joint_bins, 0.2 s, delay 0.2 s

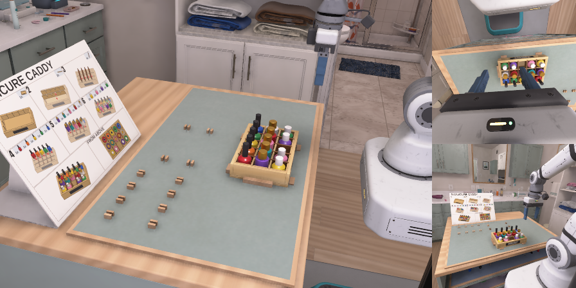R joints 6 -17 135 0 62 -5, 323 -25 230, 0 0 -100, 1 100 0, 69. Torso joints 522. Base. Camera 336 1026 601, 20 -84 -50, -97 -25 4

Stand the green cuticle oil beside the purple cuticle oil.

done
